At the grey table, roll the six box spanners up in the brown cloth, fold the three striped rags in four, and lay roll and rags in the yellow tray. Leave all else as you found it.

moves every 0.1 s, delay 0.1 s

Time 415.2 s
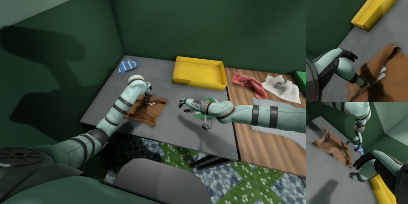C555 R538629329473593526434462565019t512524604i518555606m504555605e616559266 L489635362500600502475502403075t512505604i518416605m504417605e438616285 E514549

Li500499500
Lt500502500i500498500m500499500
Lt500504500i500496500m500497500
Lt500505499i500495499m500495500
Lt500504499m500495500
Lm500496500
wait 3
R496499498500502500500t500496500i500504500m500504500 L497498497t500495501i500505501m500505500
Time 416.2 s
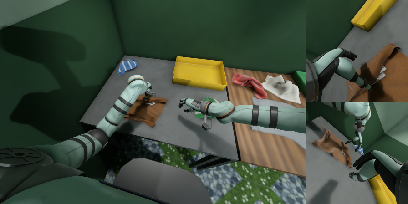C555 R538629329473593526434462565019t512524604i518555606m504555605e616559266 L489635362500600502475502403081t512510603i518411604m504410605e438616285 E514549

R491499497499505499500 L493497495501501500500t500489501i500511501m500511500
R484499496498509499500e488497514 L488496491501502499500t500488501i500512501m500512500
R478499495497512498500e484498518 L484495488501502499500t500487500i500512500m500511500
R473499494497514497500e480504519 L481495485501502500500t500488500i500511500m500512500
R471500493497515497500e476509520 L479495484502503500500t500488500i500511500m500512500
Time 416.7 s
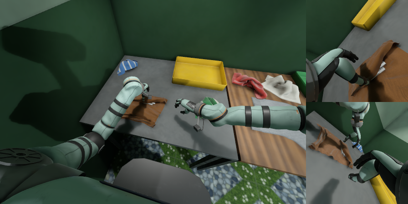C555 R531629328478594527443465574026t512520604i518559606m504559605e611559271 L485634358501600503472504404062t513498605i518424606m504423605e433618281 E514549

R471500493496516498500e473512520 L478494483502503499500t500487500i500511500m500512500
R472501493496516498500e470516519 L478496483501502499500t500499500i500502500m500503500
R472502493497516497500e468519517 L477498482502502500500t501494499i500504499m500502499
R472504493496516498500e465522514 L476501481502503500500t501500500i500503500m500503500
R473506494496516499500e464524511 L475504479502503499500t500496500i500505500m500505500
